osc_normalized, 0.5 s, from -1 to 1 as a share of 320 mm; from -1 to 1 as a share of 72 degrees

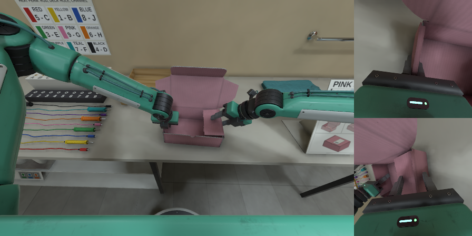R 519 -186 79, 37 48 -79, -8 -84 -54, 53. L 544 44 20, 37 -4 -93, -10 -100 0, 9. Base. Head 0 47. Camera 131 -2 511, 68 0 -73, 0 -100 0

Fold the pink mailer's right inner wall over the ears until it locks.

[0.013, 0.009, -0.072, -0.327, -0.036, -0.035, 0.20, 0.000, 0.001, 0.000, 0.000, 0.000, 0.000, 0.91, 0.000, 0.000, 0.000, 0.000, 0.000]
